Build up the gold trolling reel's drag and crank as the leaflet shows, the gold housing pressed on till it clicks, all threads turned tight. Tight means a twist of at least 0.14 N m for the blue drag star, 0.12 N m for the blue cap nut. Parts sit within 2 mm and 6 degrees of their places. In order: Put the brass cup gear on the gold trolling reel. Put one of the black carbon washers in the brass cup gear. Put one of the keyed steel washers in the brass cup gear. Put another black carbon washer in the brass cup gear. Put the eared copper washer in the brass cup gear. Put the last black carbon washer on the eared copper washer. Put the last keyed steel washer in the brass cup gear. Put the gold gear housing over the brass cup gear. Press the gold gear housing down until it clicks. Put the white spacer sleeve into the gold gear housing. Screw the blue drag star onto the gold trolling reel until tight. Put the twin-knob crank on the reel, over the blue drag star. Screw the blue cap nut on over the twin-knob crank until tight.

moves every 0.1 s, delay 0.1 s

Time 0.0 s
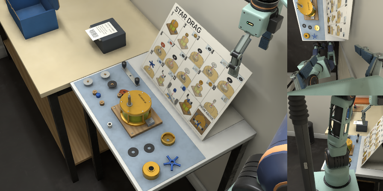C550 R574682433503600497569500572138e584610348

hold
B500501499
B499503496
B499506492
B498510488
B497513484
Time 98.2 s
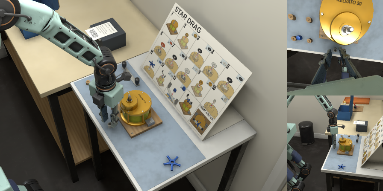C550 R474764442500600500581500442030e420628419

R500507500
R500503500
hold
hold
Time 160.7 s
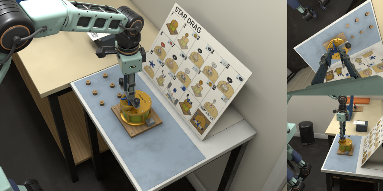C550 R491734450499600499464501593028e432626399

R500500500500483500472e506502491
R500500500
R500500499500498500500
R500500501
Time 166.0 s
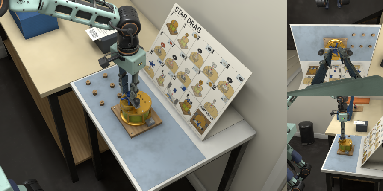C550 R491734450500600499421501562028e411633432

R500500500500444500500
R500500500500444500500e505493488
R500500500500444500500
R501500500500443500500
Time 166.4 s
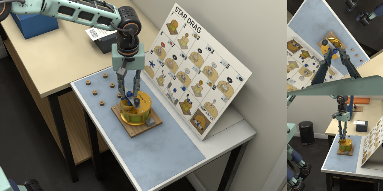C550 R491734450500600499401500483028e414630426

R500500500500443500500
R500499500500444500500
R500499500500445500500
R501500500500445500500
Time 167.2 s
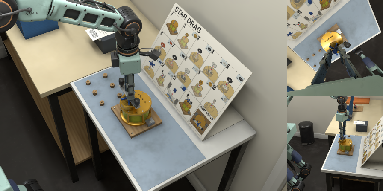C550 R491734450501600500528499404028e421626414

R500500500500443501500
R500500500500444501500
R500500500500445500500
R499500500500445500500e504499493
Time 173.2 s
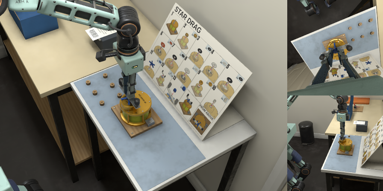C550 R491734450500600499458501591023e410634434

hold
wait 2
R500501500500486500500
R500500500500470500500
R501500499500457500500
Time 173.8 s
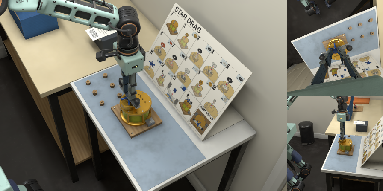C550 R491734450500600499452501588027e410634433

R500500499500449500500
R500500500500446500500
R500500500500444500500
R501500500500444500500
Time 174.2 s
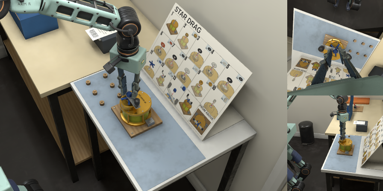C550 R491735450500600499406500534027e413630427

R501500500500444500500
R500499500500443500500
R500499500500443500500
R500500500500445500500
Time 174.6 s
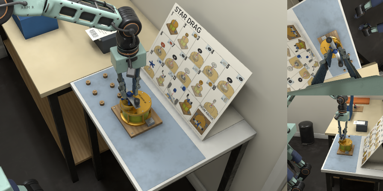C550 R491735450501600499412500452027e416628421

R500501500500444500500
R500500500500444500500
R501500500500443500500
R501500501500445500500
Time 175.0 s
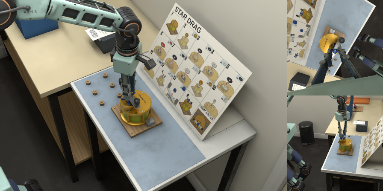C550 R491735450501600500477500403027e420626415

R500500501500444500500e506499492
R499499500500444500500
R499500500500444500500
R500500500500444500500
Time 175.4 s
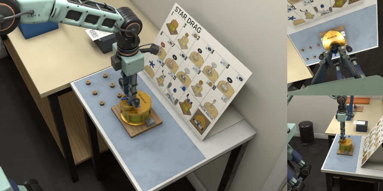C550 R491735450501600500557500418027e422625411

R500500500500444500500
R500500500500443500500
R500500500499444500500
R500500500499443500500
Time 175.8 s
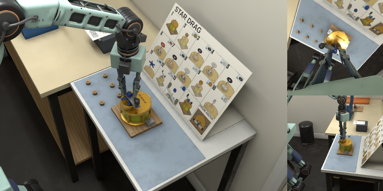C550 R491735450500600501599500487027e426625406

R499500500500444500500
R499500500500444500500
R500500500500444500500
R500500500500444500500
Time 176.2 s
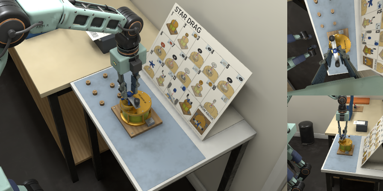C550 R491735450500600500576500565027e429625402

R500500499500444500500
R499500499500444500500
R500500500500445500500
R500500500500449500500
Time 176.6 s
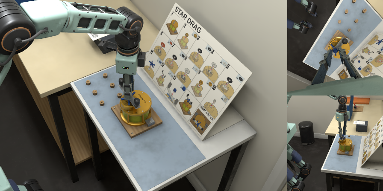C550 R491735450500600499503501600027e432626398

R500500500500457500500e505502495
R500501500500471501500
R500500500500484500473
R500500499500493500500
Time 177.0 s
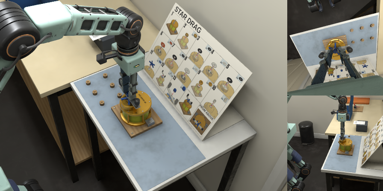C550 R491735450500600499443500582027e435627395

hold
hold
hold
hold
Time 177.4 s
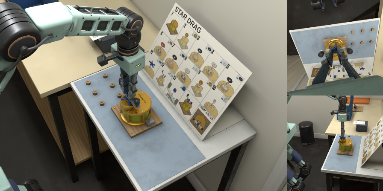C550 R491735450500600499438500578017e435627395

hold
hold
R500500500500514500500
R500500500500530500500
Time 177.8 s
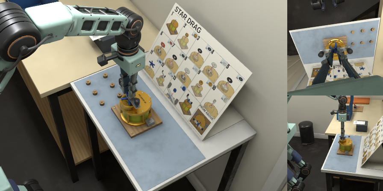C550 R491735450500600499440500580017e435627395

R500500500500544500500
R500500500500553500500
R500500500500557500500
R500500500500557500500
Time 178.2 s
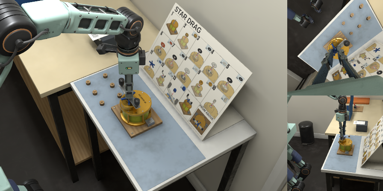C550 R491735450500600500505500600017e433626398

R500500500500557500500
R500500500500558500500
R501500500500558500500
R501500500500559500500
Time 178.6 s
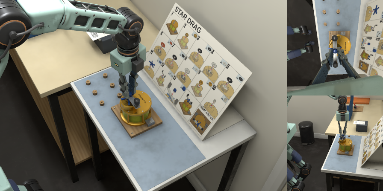C550 R491735450500600500579500562017e429625402

R501500500500559500500
R501500500500558500500
R501500500500557500500
R501500500500557500500
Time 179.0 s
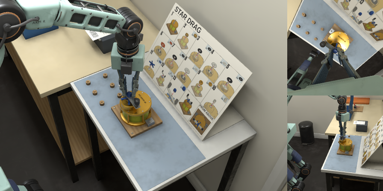C550 R491735450500600500598500480017e426625406

R501500500500558500500
R501500500500558500500
R501500499500558500500
R501500499500558500500
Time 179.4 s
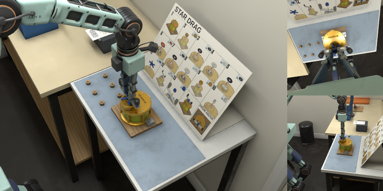C550 R491735450501600500549500413017e423625411

R501500499500558500500
R501500499500559500500
R500500499500558500500
R500500499500558500500
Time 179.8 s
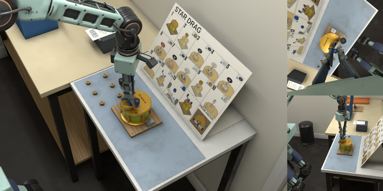C550 R491735450500600500464500407017e420626415

R500500499500557500500
R500500499500558500500
R500500499500558500500
R500500499499558500500
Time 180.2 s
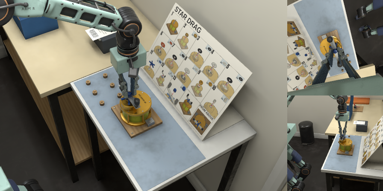C550 R491735450500600500406500467017e417627420

R500500499499557500500e491508517
R500500500499558500500
R500500500500559500500
R500500500500556500500
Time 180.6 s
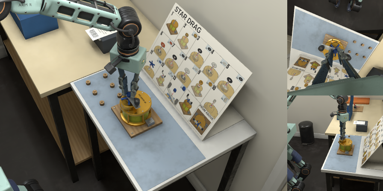C550 R491735450500600499413500549018e414630427

R500500500500547500500
R500500500499534499500
R500501500499518500500
R500501499500507500500
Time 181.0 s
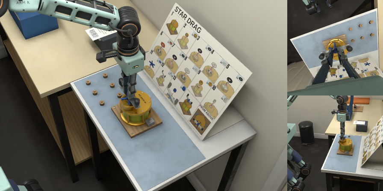C550 R491735450500600499456501590018e411633432

hold
hold
R500501500500501500510
hold
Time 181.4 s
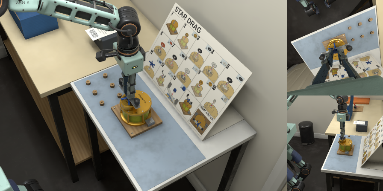C550 R491735450500600500458500591017e411633432

hold
R500500500
hold
hold
R500494500
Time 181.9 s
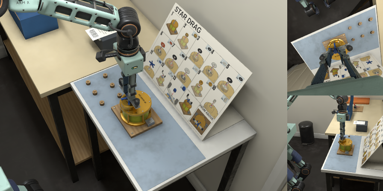C550 R491735450500600500459500591028e411634432

R500486500
R499475500
R497467498500500500540
R487462491500500500540
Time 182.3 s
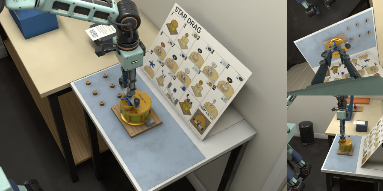C550 R491727450500600500459500591028e409632431

R476463483500500500540e475477479
R471469481500499501534e470481483
R473475482e471487489
R481483487499500501500e478493494
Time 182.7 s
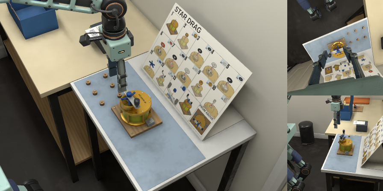C550 R481712443500600500459500591069e400623423

R488490492e487497497
R495496496
hold
hold
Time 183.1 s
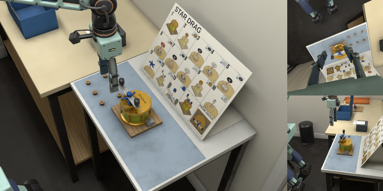C550 R476708440500600500459500591070e393621420

hold
hold
hold
hold
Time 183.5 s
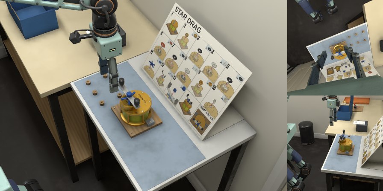C550 R477708440499600499459500591070e393621420

hold
hold
hold
hold
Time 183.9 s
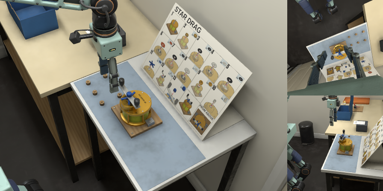C550 R477708440499600499459500591070e393621420

done
